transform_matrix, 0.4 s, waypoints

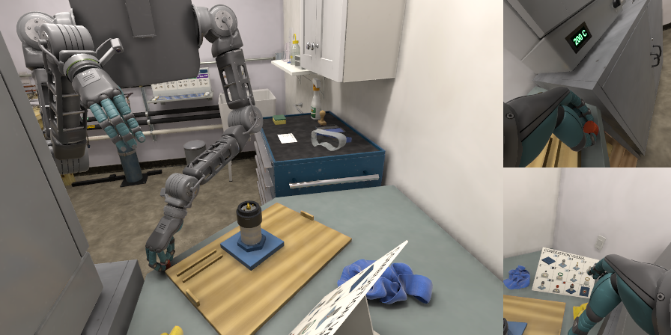R 467 -90 433, 12 31 -94, 99 3 14, 96, tips 15 -12 123, 21 106 124, 4 106 125, -13 107 122. L 357 -100 19, 0 -1 -100, -57 82 -1, 19, tips 15 -29 124, 24 -63 125, 6 -63 125, -10 -40 62. Base. Camera 1035 -87 589, -84 34 -43, 41 91 -7
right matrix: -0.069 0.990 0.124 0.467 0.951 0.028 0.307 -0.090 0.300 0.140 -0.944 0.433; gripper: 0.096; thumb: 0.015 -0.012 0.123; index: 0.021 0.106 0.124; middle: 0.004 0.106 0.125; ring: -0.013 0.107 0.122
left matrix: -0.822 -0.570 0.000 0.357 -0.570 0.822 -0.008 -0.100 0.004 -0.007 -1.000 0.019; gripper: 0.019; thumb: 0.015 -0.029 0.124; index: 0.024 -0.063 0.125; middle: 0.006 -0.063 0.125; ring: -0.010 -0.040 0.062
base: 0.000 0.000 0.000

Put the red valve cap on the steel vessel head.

left matrix: -0.800 -0.600 0.001 0.359 -0.600 0.800 -0.008 -0.094 0.004 -0.007 -1.000 0.042; gripper: 0.004; thumb: 0.018 -0.054 0.114; index: 0.022 -0.049 0.120; middle: 0.005 -0.050 0.119; ring: -0.010 -0.041 0.058
